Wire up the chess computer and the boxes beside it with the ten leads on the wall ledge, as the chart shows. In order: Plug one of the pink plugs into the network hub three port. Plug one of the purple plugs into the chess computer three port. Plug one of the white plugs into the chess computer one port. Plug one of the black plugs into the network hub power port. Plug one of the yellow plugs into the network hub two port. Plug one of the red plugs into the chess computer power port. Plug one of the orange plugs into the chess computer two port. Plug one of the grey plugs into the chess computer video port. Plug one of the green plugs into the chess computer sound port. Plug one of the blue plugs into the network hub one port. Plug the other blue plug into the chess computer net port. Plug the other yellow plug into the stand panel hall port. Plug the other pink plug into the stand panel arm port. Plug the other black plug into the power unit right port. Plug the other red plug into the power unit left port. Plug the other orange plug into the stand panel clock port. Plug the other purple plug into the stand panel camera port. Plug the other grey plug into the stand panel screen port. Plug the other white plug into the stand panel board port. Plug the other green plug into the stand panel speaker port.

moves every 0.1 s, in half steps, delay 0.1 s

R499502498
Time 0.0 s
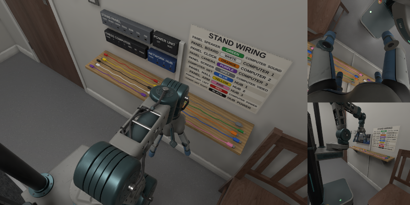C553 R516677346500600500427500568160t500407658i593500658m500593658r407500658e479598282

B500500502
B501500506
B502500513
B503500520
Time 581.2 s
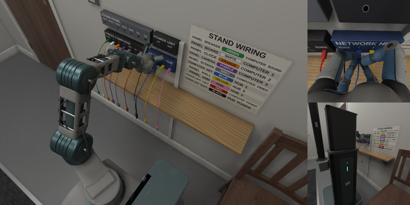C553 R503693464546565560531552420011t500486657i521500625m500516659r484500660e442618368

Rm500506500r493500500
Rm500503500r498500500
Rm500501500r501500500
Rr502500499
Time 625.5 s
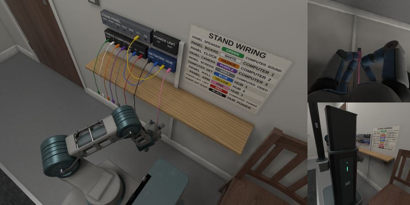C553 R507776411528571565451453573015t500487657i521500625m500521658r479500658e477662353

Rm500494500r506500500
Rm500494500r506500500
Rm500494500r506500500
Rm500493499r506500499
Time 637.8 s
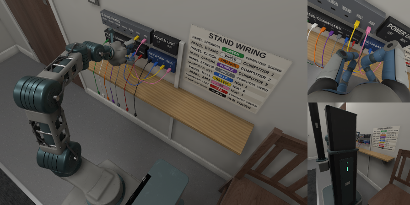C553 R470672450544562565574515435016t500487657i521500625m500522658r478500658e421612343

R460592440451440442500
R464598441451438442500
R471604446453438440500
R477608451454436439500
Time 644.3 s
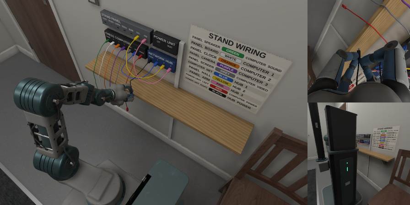C553 R472704427543566561560428535009t500487657i521500625m500514660r485500661e422611339

R535386523544564559500
R538390523544566559500
R540394524544566559500
R548408523546564558500
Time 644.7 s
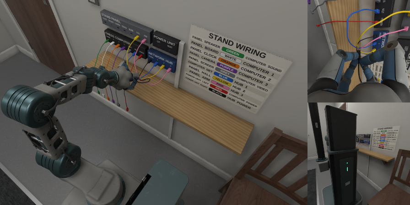C553 R480680432544565561589460478009t500487657i521500625m500514660r485500661e420610333

R555424522547564560500
R566446523547564560500
R575464524547562560500
R579480526545556557500
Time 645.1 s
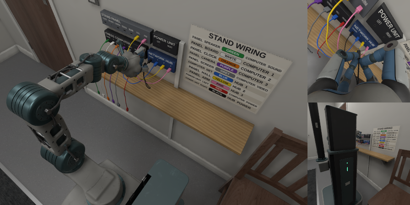C553 R493667437545563563573514433009t500487657i521500625m500514660r485500661e425610337

R580488527542550551500
R570490528535542541500
R558488529526532531500
R543488527518520519500
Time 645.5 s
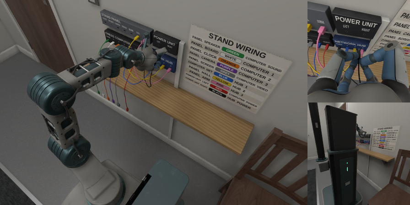C553 R509665442546562564539551423009t500487657i521500625m500514660r485500661e434611346

R529488523511510509500
R516488516
R507492512
hold
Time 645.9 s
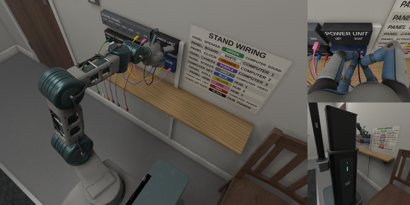C553 R513662446546561565533556424009t500487657i521500625m500514660r485500661e437611350

R501500502
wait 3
R501500502
R504500505502500499500
R508500509
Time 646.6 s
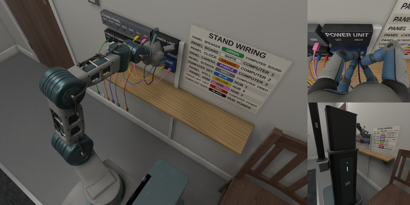C553 R513662447546561565533556424009t500487657i521500625m500514660r485500661e437611350

R509500511504500499500
R509500511
R508500509502498499500
R506500510502498499500
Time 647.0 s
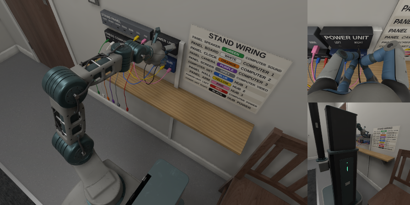C553 R515663449547559566533557425009t500487657i521500625m500514660r485500661e439612351

R505502509
R505500509
R506498508
R505498506
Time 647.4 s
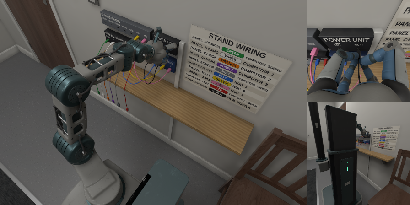C553 R517663451546558567534558426009t500487657i521500625m500514660r485500661e441612353

R504500505
R504500505
hold
hold
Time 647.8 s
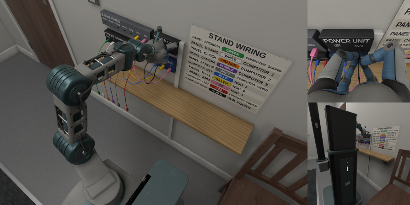C553 R517663451546558567534558426009t500487657i521500625m500514660r485500661e441612354

hold
Rm500489494r511500494
Rm500487494r512500494
Rm500488494
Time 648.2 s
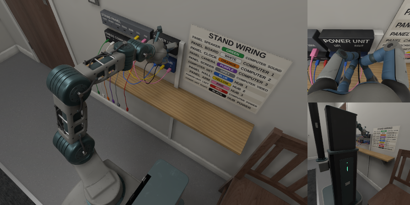C553 R517662451546558567534558426008t500487657i521500625m500514660r485500660e441612354

Rr511500495
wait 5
R504500505
R506500508
R511500509
R512502511
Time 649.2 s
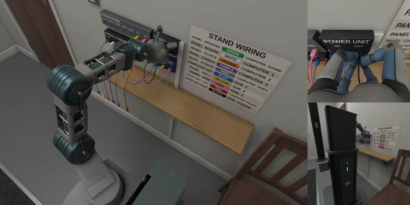C553 R517662452546559566534557426008t500487657i521500625m500514660r485500660e442613354

R512502514
R513500518
R515498518
R514500517
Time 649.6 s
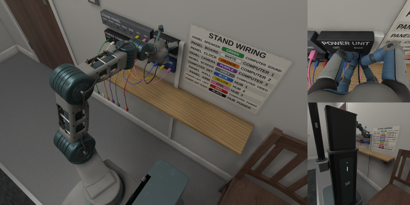C553 R518662453546559566534557425008t500487657i521500625m500513659r485500660e443613355

R515502518
R515502518
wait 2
R511502509
R505502503
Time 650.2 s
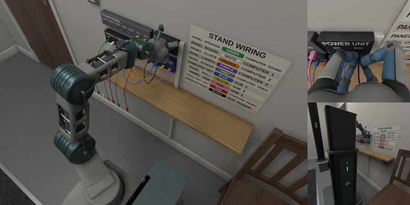C553 R518662453546559566534557425008t500487657i521500625m500514659r485500660e443613356

R500500497
R496500495
R496500495
hold
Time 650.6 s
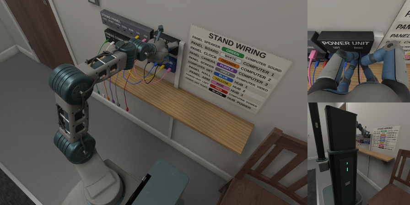C553 R518662453546558567534558426008t500487657i521500625m500513659r485500660e442613354

hold
Rm500506500r494500500
hold
Rm500506500r494500500
Rm500506500r495500500
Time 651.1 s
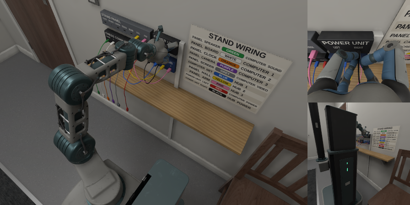C553 R518662452547558567534558426012t500487657i521500625m500518659r481500660e442613354

Rm500504499r498500499
Rm500502499
Rr500500498
Rm500500499
hold
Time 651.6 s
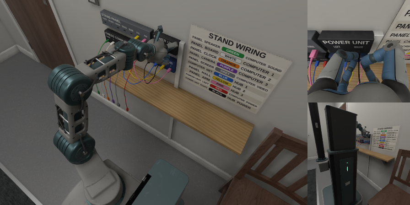C553 R517662452546558567534558426016t500487657i521500625m500522658r478500658e441613354

hold
R497498497
R494494490
R485488479
R477486470499498498500
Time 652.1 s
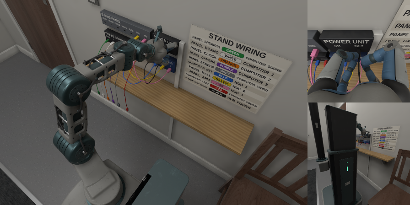C553 R516661450546558567534558426016t500487657i521500625m500522658r478500658e440612352

R461492462492492491500
R446502457486486483500
R429520455477476472500
R417540457468466464500
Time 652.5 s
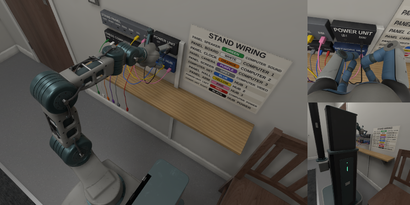C553 R505662441546559566549545425016t500487657i521500625m500522658r478500658e430610343

R406564466459454454500
R403582474452446446500
R401592478450440443500
R402598480448438441500
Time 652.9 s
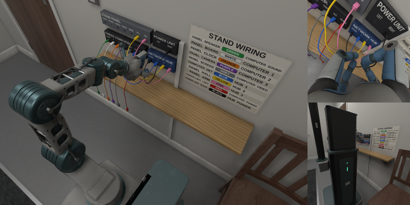C553 R487676436545563564580504440016t500487657i521500625m500522658r478500658e424610336

R407600482451438442500
R413604487453438443500
R424608490454436442500
R431610495457436442500e486524556
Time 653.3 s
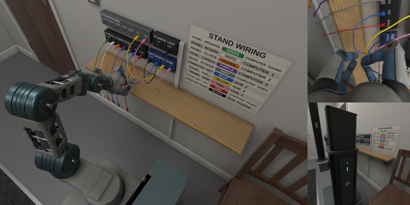C553 R467698432544566561587452489016t500487657i521500625m500522658r478500658e420611337

R438610497458436444500
R441610498458436444500
R448612500460438442500
R452612499462440446500
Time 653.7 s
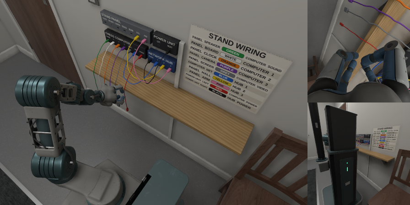C553 R453725432543567560545426550016t500487657i521500625m500522658r478500658e416620357

R460608502466446450500
R473606505470452458500
R486606509475460464500
R499604511480468473500
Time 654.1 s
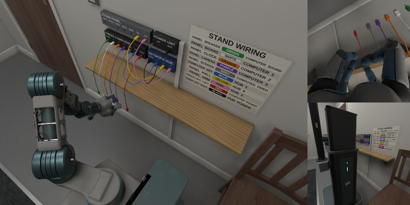C553 R447748433543567560498434575016t500487657i521500625m500522658r478500658e410637375

R507602512485476479500
R513596513487480482500
R512582511490484485500
R511566509492488491500
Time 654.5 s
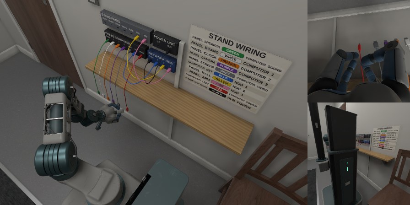C553 R448766435543567560477443579016t500487657i521500625m500522658r478500658e410653386

R508544506495492494500
R507528505496494495500
R503514500
hold
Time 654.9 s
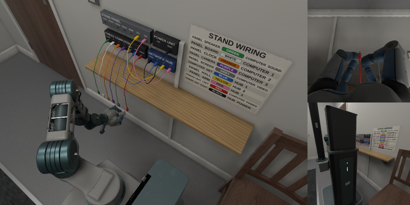C553 R450776436543567560470448580016t500487657i521500625m500522658r478500658e411664391

hold
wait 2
R506500508498494501500
R513500513497486505500
R522502523492476509500
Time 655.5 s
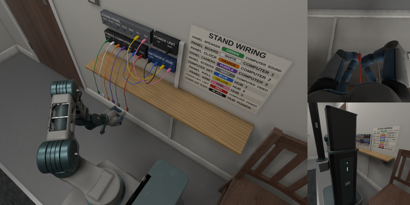C553 R451776437541568561468448579016t500487657i521500625m500522658r478500658e415662393

R528502531488468510500
R531502534489468509500
R527500532492474509500
R517500527495484507500
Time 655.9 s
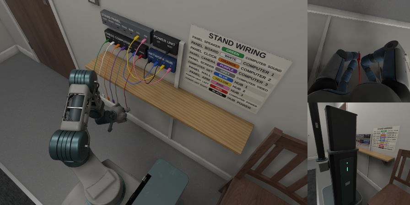C553 R456776443525574562455452575016t500487657i521500625m500522658r478500658e437656403

R511500522498492504500
R504502517
R503502510
hold
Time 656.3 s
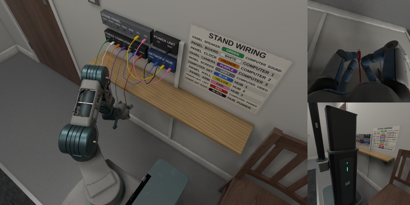C553 R458777448520576563452452573016t500487657i521500625m500522658r478500658e442655404

hold
hold
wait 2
Rm500494500r506500500
hold
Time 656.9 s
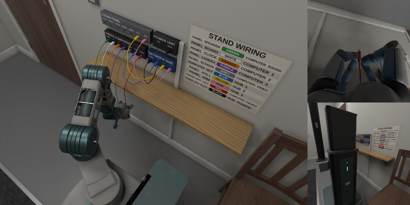C553 R458777448519576563453451573015t500487657i521500625m500521658r479500658e443655404

Rm500494500r506500500
Rm500494500r507500500
Rm500494500
Rm500494500r506500500
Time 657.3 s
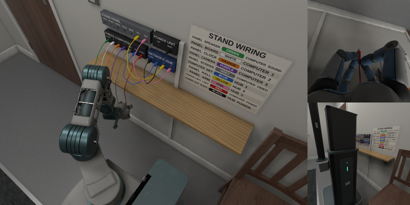C553 R458777448519576563453451573010t500487657i521500625m500515659r484500659e443655404

Rm500493499r509500498
Rm500492498r509500497
Rm500492497
hold
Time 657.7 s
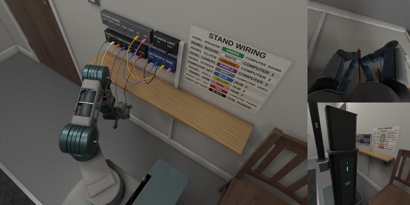C553 R458777448519576563453451573009t500487657i521500625m500515660r485500660e443655404

hold
R497498497
R495494494
R490482488502504499500
R486468483503510497500
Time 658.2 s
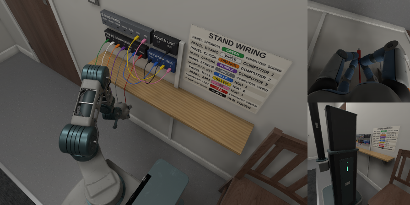C553 R458776447520576562453451574009t500487657i521500625m500514660r485500660e441654403

R478446477505516496500
R476428471505522496500
R476408468509532498500
R480394470513540503500
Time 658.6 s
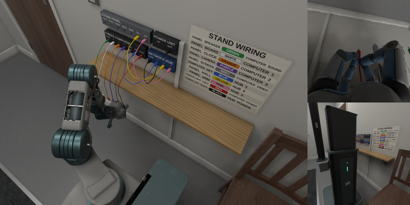C553 R453763441529573562462450577009t500487657i521500625m500514660r485500660e425643392

R488386476516544510500
R499382483520546517500
R510380487525548526500
R516378492529550535500
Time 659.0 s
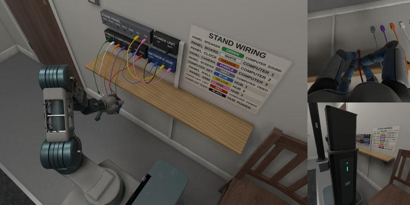C553 R451738436541569560493437577009t500487657i521500625m500514660r485500660e417625371

R522378498533552543500
R524380504536554546500
R527382511538558549500
R530384517542562553500
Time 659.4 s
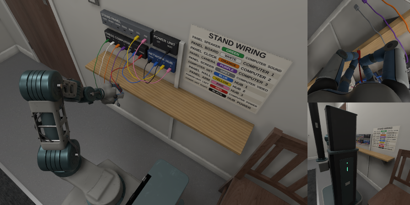C553 R456713436543567561541426553009t500487657i521500625m500514660r485500660e419614350

R532386520543564558500
R535386520543564558500
R536390522544564559500
R539396522546564561500
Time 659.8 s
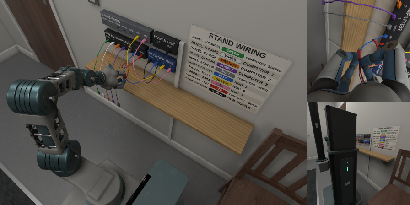C553 R463688440544566561583444500009t500487657i521500625m500514660r485500660e420610339

R548408523546564561500
R558424522546564558500
R566446523547562560500
R575464524547560560500
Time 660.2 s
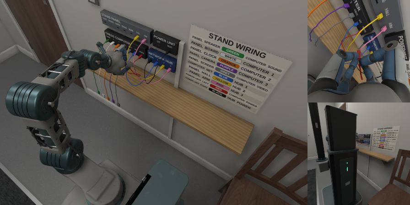C553 R474670445545564563584493447009t500487657i521500625m500514660r485500660e423610339

R580478524545556557500
R577488527542550551500
R568490529535540541500
R558490529526528531500
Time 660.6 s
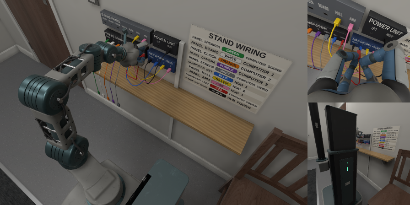C553 R491666450545561565550542425009t500487657i521500625m500514660r485500660e430611346

R543488527517518520500
R528488524509510511500
R515490518
R509492511
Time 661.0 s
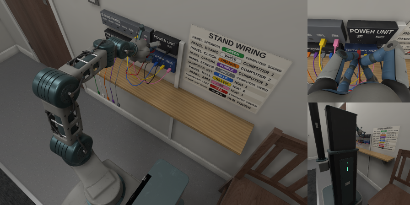C553 R499663455545561566534556425009t500487657i521500625m500514660r485500660e434611352

R504496505
hold
hold
hold
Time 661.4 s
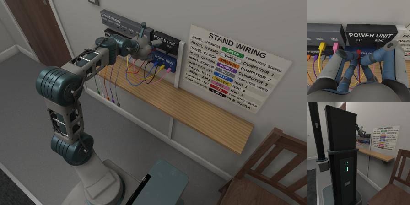C553 R500662456545560566535556425009t500487657i521500625m500514660r485500660e435612352

hold
R501500502
R502500506
R505500509503502500500
R507500512
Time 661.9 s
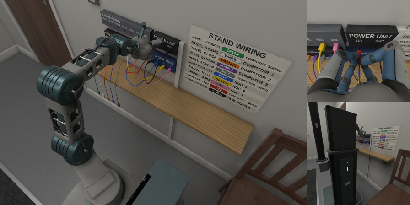C553 R500662457545560566535556425009t500487657i521500625m500514660r485500660e435612353

R509500511
R509500511
R506500510
R505500509502500499500
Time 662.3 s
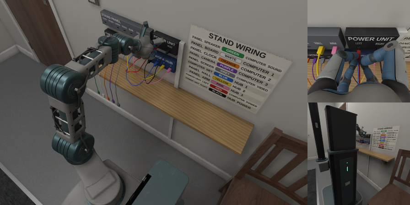C553 R502662460545560566534557425009t500487657i521500625m500514660r485500660e437612355

R504500507
R505498506
R505498506
R505500506
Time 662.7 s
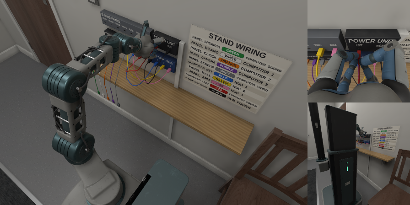C553 R503662461546559566534557425009t500487657i521500625m500514660r485500660e437613356

hold
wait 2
Rm500489494r511500494
Rm500488494r512500494
hold
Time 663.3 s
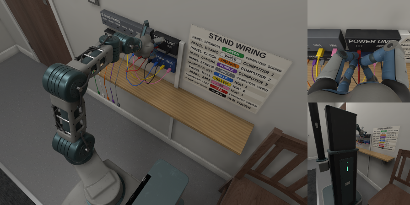C553 R503662461546559566534557425009t500487657i521500625m500514660r486500660e438613356

Rm500489495
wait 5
R507500505
R508500506
R511500509
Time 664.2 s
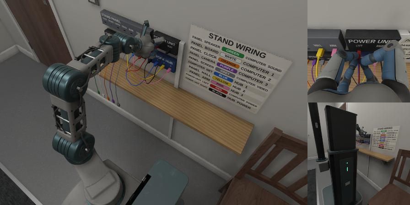C553 R503662461546559566534557425008t500487657i521500625m500514660r486500660e438613357

R510500512
R513500515
R516500516
R517500517
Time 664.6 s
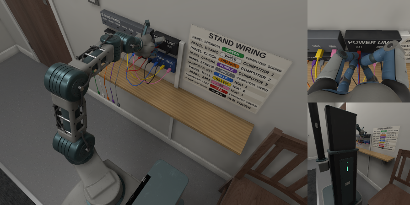C553 R504662462546560566534557425009t500487657i521500625m500514660r486500660e439613358

R516500516
R518502519
R518502519
R520504517
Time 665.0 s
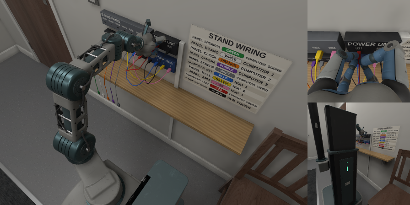C553 R504662463545560566534557425009t500487657i521500625m500514660r486500660e440613359

hold
R512502511
R504502505
R500502500
